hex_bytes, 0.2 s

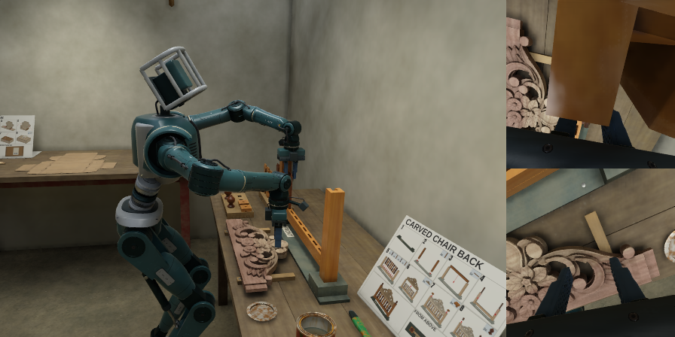R 96 579 1182, 1 100 0, -1 0 -100, 50. L 170 467 1575, 0 100 0, 98 0 18, 26. Base. Camera 1419, 1 27 96, 100 -2 0

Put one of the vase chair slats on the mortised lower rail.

8008008008008008008BF8008016FD800800800C2F800800800
